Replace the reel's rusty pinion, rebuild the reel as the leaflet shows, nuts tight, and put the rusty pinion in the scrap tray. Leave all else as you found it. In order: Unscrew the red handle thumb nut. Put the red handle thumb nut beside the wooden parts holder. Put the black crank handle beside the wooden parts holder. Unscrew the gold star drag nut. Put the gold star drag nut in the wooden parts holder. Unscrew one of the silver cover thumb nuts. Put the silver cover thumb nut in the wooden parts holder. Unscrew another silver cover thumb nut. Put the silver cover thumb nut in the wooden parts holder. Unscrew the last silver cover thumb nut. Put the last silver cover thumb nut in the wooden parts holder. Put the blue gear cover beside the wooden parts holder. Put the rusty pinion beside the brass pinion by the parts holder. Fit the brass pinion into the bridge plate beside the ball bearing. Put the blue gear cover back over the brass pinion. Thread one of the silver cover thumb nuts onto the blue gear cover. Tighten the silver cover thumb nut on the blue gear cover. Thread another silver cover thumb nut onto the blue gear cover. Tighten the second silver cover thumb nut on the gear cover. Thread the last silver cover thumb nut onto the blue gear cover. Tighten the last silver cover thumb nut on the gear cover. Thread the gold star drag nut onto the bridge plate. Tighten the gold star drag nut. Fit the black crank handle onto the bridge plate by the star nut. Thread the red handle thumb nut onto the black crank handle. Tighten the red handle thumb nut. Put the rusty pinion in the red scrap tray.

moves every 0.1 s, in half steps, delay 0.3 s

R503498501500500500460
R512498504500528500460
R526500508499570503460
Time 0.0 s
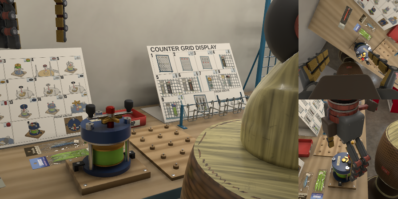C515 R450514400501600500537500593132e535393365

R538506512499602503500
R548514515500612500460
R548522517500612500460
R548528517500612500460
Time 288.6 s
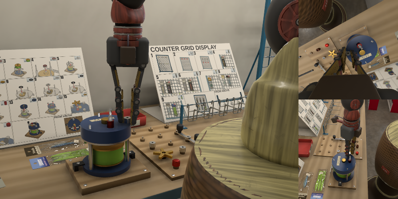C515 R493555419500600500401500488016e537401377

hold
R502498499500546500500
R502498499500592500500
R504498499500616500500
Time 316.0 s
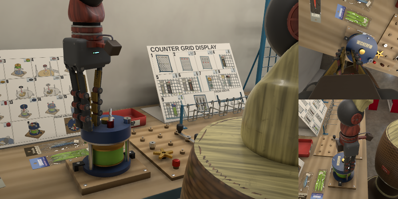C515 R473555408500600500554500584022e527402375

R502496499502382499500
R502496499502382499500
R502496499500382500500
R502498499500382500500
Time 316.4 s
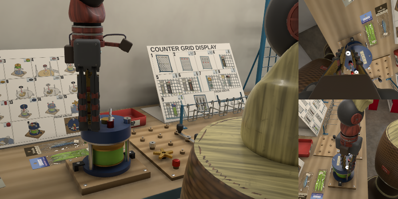C515 R473555408500600500474500597022e527402375

R502498499501382502500
R502498499501382502487
R503496501500382500500
R503496501502388499500
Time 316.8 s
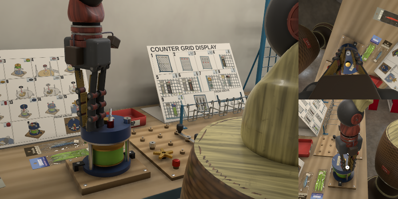C515 R473555408500600500411500546022e527402375

R502498499502428499500
R502498499500470500500
hold
hold
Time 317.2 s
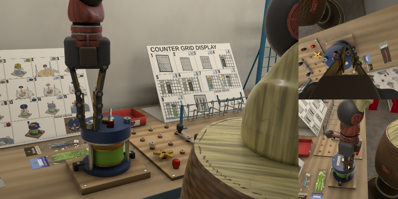C515 R473555408500600500405500469016e527402375

hold
hold
R502498499500544500500
R502498499500588500500
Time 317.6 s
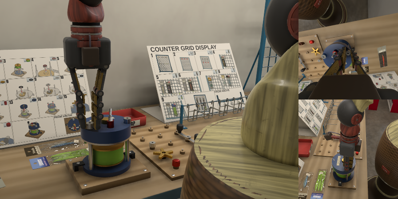C515 R473555408500600500407500463015e527402375

R502498499500610500500
R502498499501610502500
R502498499501610502500
R502498499498610501500
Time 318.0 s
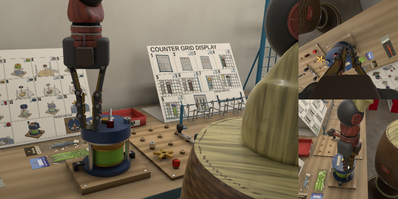C515 R473555408500600500400500502015e527402375

R502498499498610501500
R502498499498610501500
R502498499500610500500
R502498499500610500500
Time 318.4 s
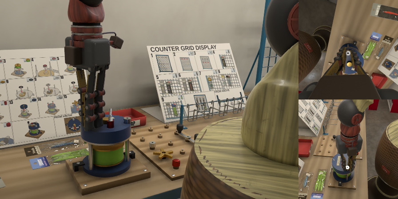C515 R473555408500600500430500571015e527402375

R502498499500610500500
R502498499499610503500
R502498499501610502500
R502498499500610500500
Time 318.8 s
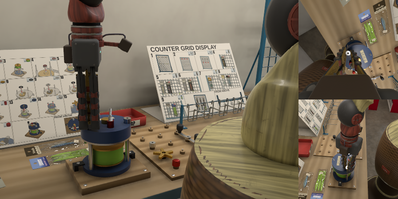C515 R473555408501600500499500600015e527402375

R503498501498610501500
R503498501498610501500
R503498501500610500500
R503498501500610500500
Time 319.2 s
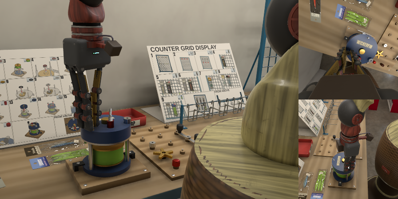C515 R473555408500600500570500572015e527402375

R503498501500610500500
R503498501500610500500
R503498501500610500500
R503498501500610500500
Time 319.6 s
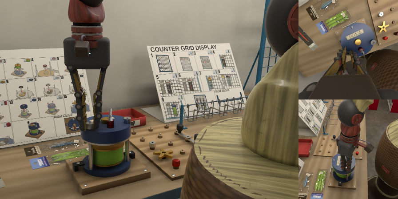C515 R473555408500600500600500502015e527402375

R503498501500610500500
R503498501500610500500
R503498501500610500500
R503498501500610500510
